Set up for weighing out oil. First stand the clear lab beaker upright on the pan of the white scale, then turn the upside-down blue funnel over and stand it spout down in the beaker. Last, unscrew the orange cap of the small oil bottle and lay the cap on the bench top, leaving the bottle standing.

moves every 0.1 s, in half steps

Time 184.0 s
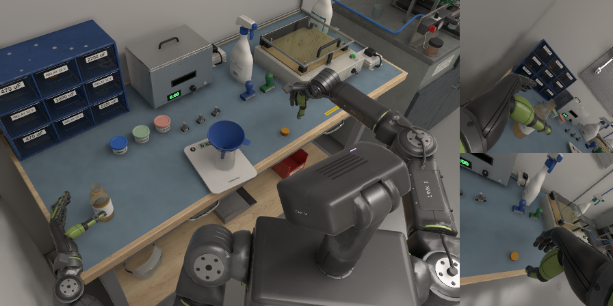C550 R568720487500600500484500599047t516516624i521577625m504578625r487578622l472580609e619671402 L416721386540504591591512459096t515509624i521397625m504397625r488396622l472397603e478740292

hold
hold
hold
hold
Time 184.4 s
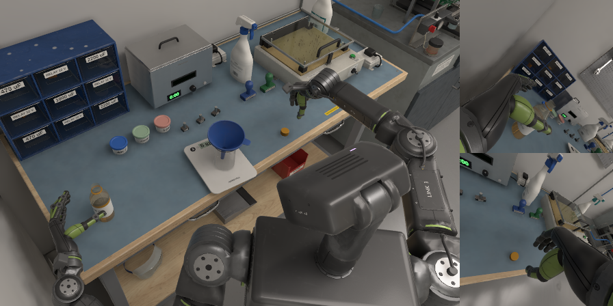C550 R568720487500600500484500599047t516516624i521577625m504578625r487578622l472580609e619671402 L416721387540503591591512460096t515509624i521397625m504397625r488396622l472397603e478740292

hold
hold
hold
hold
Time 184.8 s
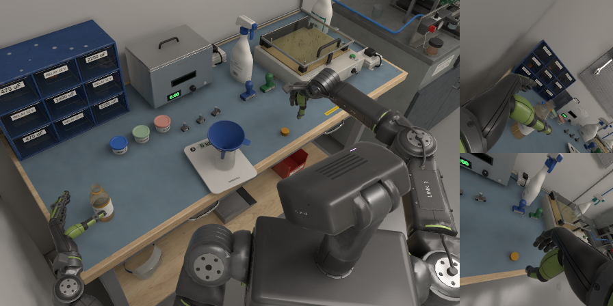C550 R568720487500600500484500599047t516516624i521577625m504578625r487578622l472580609e619671402 L416721387540503591591511460096t515509624i521397625m504397625r488396622l472397603e478740292

done
